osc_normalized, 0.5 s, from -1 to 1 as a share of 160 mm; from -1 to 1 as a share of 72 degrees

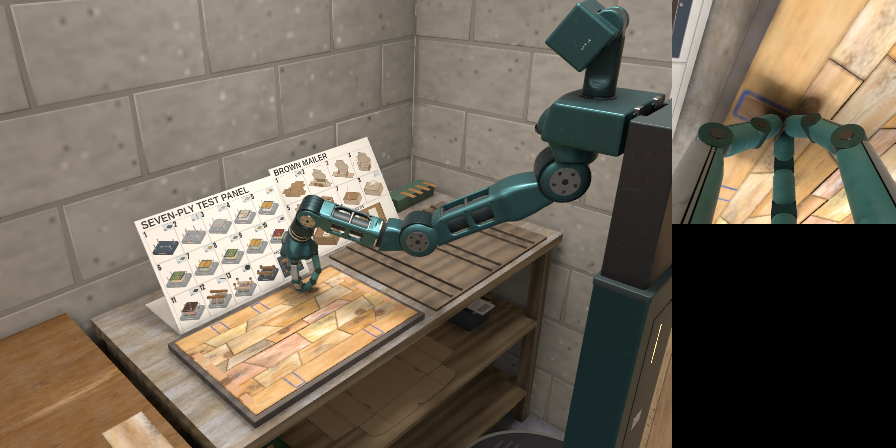R 597 311 40, -8 0 -100, -100 2 8, 3, tips 0 -11 152, 8 5 151, -8 4 151. Base. Camera -427 1156 867, 65 -62 -44, -70 -71 -3

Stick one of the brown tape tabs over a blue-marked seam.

[-0.002, 0.001, -0.026, -0.003, 0.008, 0.000, 0.97, 0.000, 0.000, 0.000, 0.000, 0.000, 0.000, 0.000, 0.000, 0.000, 0.000, 0.000, 0.000]
